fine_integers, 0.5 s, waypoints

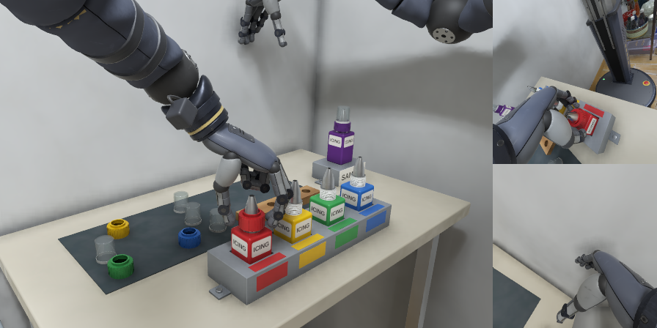R 681 -189 314, 0 0 -100, 100 0 0, 96, tips 15 -12 123, 21 106 124, 4 106 125, -13 107 122, -28 104 102. L 399 123 100, 0 1 -100, 63 78 1, 44, tips 15 -18 124, 24 -76 125, 6 -76 125, -10 -40 62, -22 -40 56. Camera 21 504 374, 67 -66 -34, -70 -72 0
68060,-18912,31391,-22214,-22205,20,9600,1495,-1205,12306,2111,10567,12423,395,10634,12532,-1254,10670,12162,-2815,10437,10222,39897,12331,10013,-10501,-29604,-93,4362,1486,-1754,12419,2409,-7637,12545,609,-7595,12502,-1007,-4024,6167,-2164,-3994,5575

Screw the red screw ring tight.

68057,-19009,31394,-22224,-22199,8,9600,1492,-1200,12307,2112,10562,12425,393,10631,12533,-1256,10666,12164,-2816,10434,10224,39855,12294,10084,1671,-31366,-95,4375,1497,-1703,12422,2407,-7646,12542,606,-7586,12499,-993,-4013,6478,-2175,-4006,5813
